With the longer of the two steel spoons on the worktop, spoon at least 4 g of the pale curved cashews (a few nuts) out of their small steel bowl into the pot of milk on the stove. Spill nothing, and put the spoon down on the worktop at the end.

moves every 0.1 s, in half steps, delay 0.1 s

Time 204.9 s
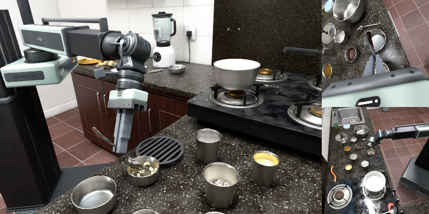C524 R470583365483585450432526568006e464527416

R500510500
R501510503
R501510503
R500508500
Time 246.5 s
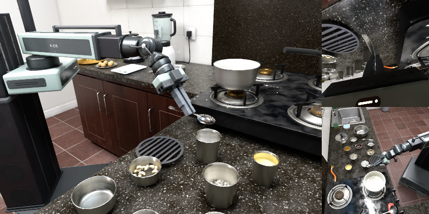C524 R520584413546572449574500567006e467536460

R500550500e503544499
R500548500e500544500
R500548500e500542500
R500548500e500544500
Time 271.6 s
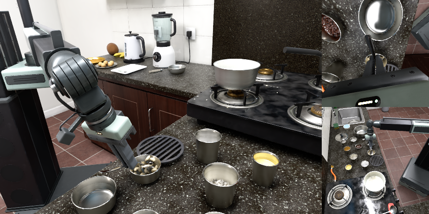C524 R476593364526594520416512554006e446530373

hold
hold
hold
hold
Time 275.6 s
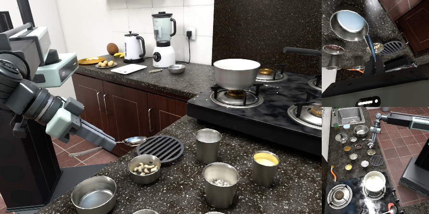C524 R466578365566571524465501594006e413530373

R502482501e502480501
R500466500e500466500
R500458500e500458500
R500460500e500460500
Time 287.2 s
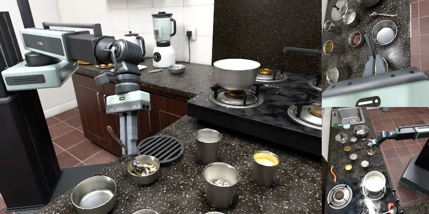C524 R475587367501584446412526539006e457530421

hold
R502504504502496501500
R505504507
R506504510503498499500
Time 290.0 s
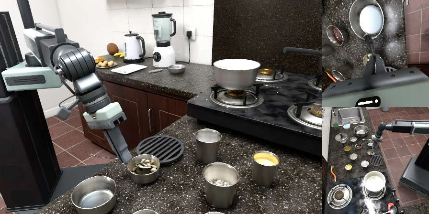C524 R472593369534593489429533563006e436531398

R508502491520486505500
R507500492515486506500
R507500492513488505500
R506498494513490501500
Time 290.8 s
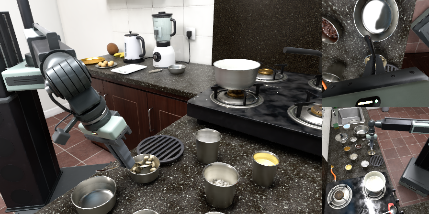C524 R475593365530593520419514556006e442531374

R500498500
hold
hold
hold
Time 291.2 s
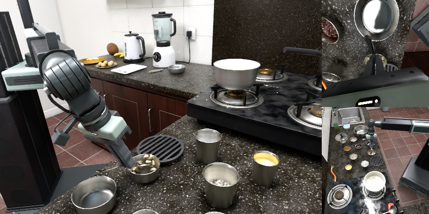C524 R475593365530593521418514556006e442531373

hold
hold
hold
hold
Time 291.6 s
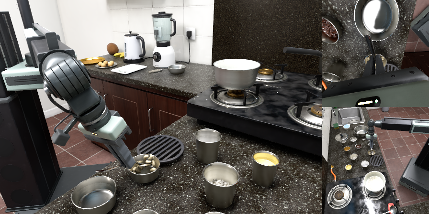C524 R475593365530593521418514556006e442531373

hold
hold
hold
hold
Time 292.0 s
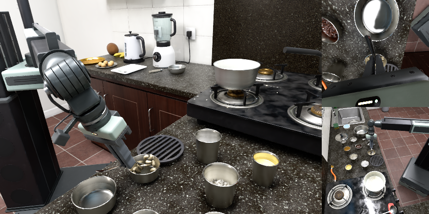C524 R475593365530593521418514556006e442531373

hold
hold
hold
hold
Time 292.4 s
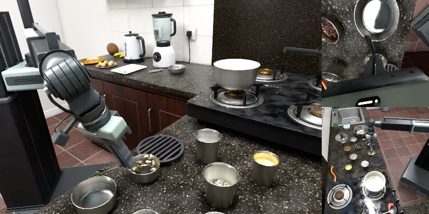C524 R475593365530593521418514556006e442531373

hold
hold
hold
hold
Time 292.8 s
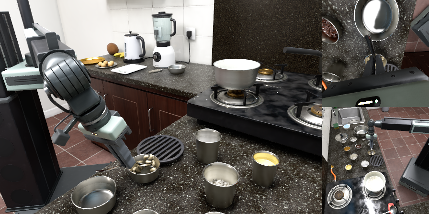C524 R475593365530593521418514556006e442531373

hold
hold
R498496499504500498500
R498492499507502495500
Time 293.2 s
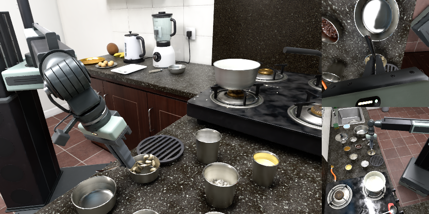C524 R475593365530593521418514556006e442531373

R496490500510506494500
R495488501511508493500
R491486499512512491500
R488482497513516489500
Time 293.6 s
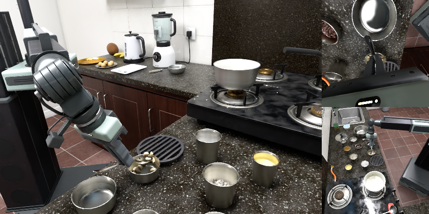C524 R474591365535590526421513560006e439531370

R485478498515520486500
R483474497515524486500
R487478499513522489500
R490482501512518491500
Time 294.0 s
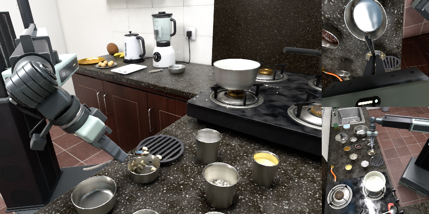C524 R471587365547583529432513573006e429531368

R491484499511516493500
R491482499511514493500
R492482502511514493500
R494484503511516493500
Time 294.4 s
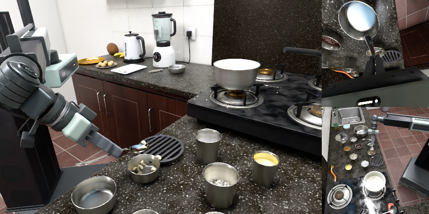C524 R469583365556578529443510582006e422531369

R494484503511516493500
R494484503513516494500
R492482507515520495500
R491480508516524493500
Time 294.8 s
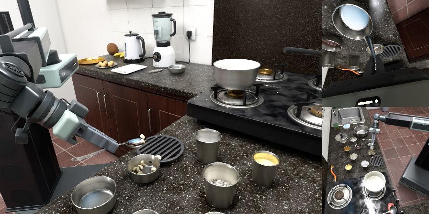C524 R467579366563572528454505589006e416531370

R494486506510516494500
hold
hold
hold
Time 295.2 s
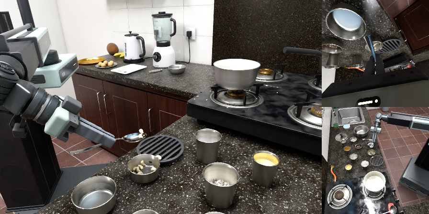C524 R466577367568568526465500593006e412531373

hold
hold
R497492501502502497500
R494484503505504491500
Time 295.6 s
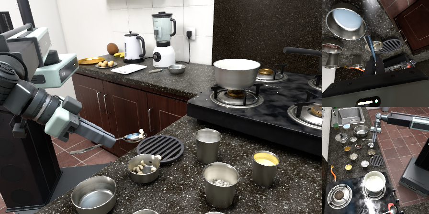C524 R466577367568568526464500593006e412531373

R491474504507504488500
R490466506512506484500
R490462506513506482500
R490462506512506484500
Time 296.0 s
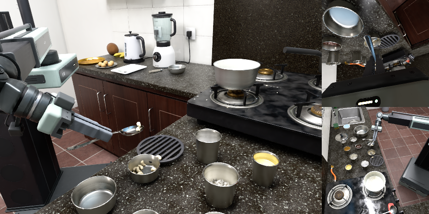C524 R464572367574561527468497595006e407531373

R491468504510506487500
R495476504508504491500
R498486503
R500494500501500498500
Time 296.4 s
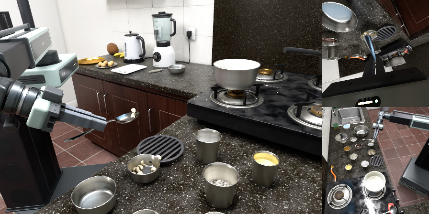C524 R463565368581551528471493596006e401531374

R500498500
R500500500500500500500
hold
R500494500e500494500
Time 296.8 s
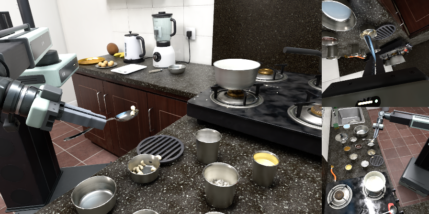C524 R463564369582550528471493596006e401531374

R500482500e500482500
R500468500e500468500
R500456500e498460499
R500446500e498456499
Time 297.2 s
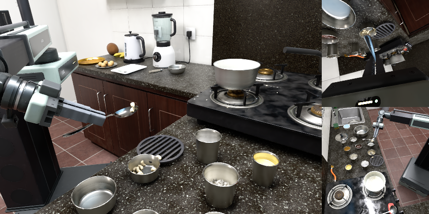C524 R463561369582550528471493596006e401527374

R500442500e496456500
R500444500e497456498
R500450500e498456499
R500450500e500458500
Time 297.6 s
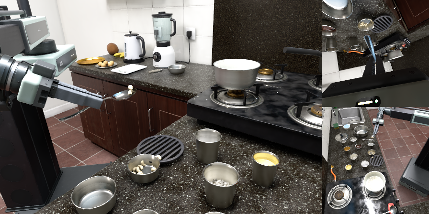C524 R463550369582549529471493595006e400517374

R500452500e500456500
R500450500e500456500
R500450500e500456500
R500450500e500456500
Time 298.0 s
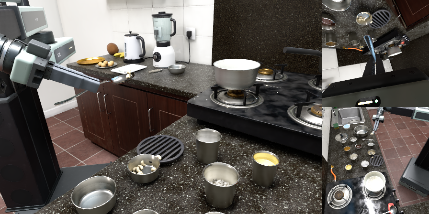C524 R463540369582549529471493595006e400507374

R500452500e500456500
R500450500e500456500
R500454500e500456500
R500462500e503456502
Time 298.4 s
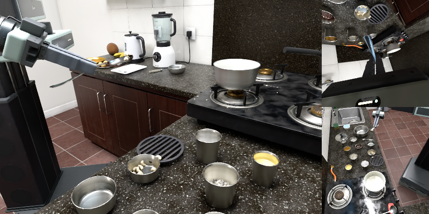C524 R463530369582549529471493595006e400497374

R500476500e503472502
hold
hold
hold
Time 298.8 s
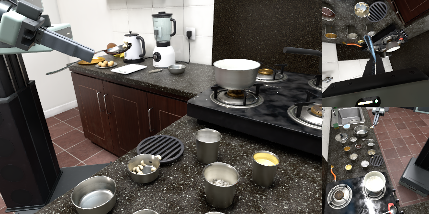C524 R463524368582550528471493596006e401491374

hold
R503500502
R513500510
R523498520500498500500
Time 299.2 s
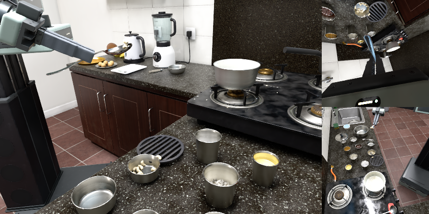C524 R463525369582550528471493596006e401491374

R537498533500496500500
R549498542500496500500
R561498554500496500500
R572498563500494500500
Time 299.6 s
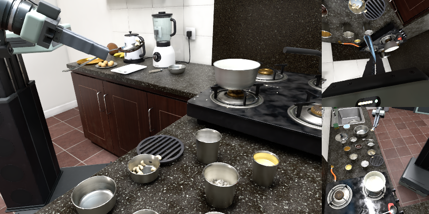C524 R471525375581550530469493595006e408491379

R578498566498494499500
R578498566498494499500
R577498567500494500500
R578500568500494500500
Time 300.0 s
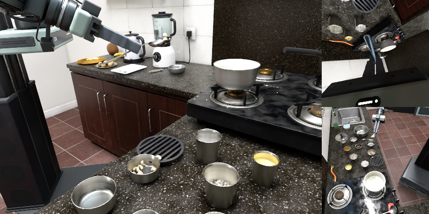C524 R487525389580550533465494593006e422491390

R578500566500494500500
R578500566500492500500
R578500566498492499500
R578500566498494499500
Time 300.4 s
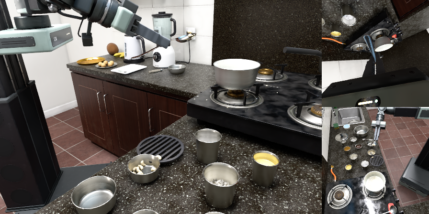C524 R504525404578551537460494592006e438491400

R576500565500494500500
R576504565499494502500
R576510565496494502500
R576514565494492506500
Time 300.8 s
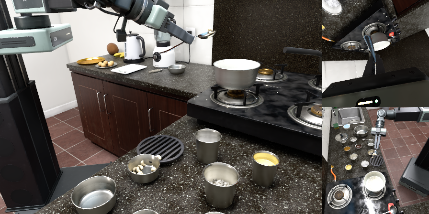C524 R521526419575552540456495590006e454491411

R572522563492492509500
R570528559490494510500
R561528551490496510500
R551524543491496511500
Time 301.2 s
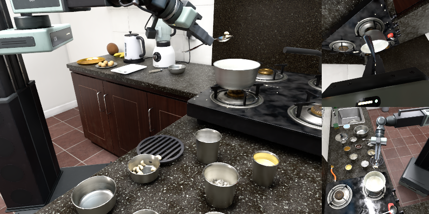C524 R538531432569559541451497587006e472491422

R538518531495496509500
R525512521497498505500
R512506511496498502500
hold
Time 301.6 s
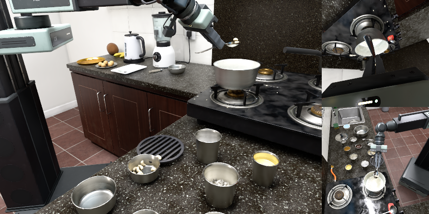C524 R547535440564566540449498586006e483491428

hold
hold
hold
R500504500
R500510500e501512498
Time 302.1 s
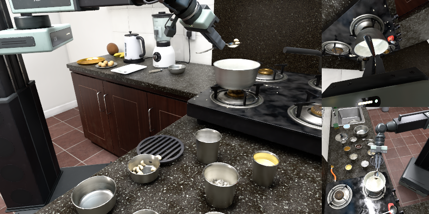C524 R547535440564566539449499586006e484491429

R500512500e501514498
hold
hold
hold
